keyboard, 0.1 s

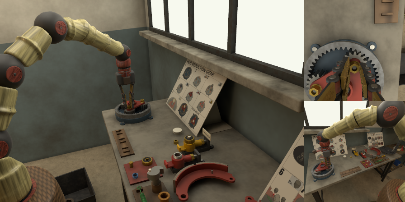R -166 535 1239, 0 100 0, -95 0 -30, 18. Camera 1432, -3 39 92, 100 8 0

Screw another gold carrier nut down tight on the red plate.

> e11 z15
